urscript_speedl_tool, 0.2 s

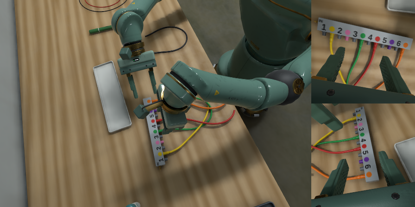R -99 578 278, 16 64 -75, -98 1 -21, 52. L -40 560 177, -27 96 -5, -19 0 98, 60. Camera 676, -10 92 38, 99 11 0

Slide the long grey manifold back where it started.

halt
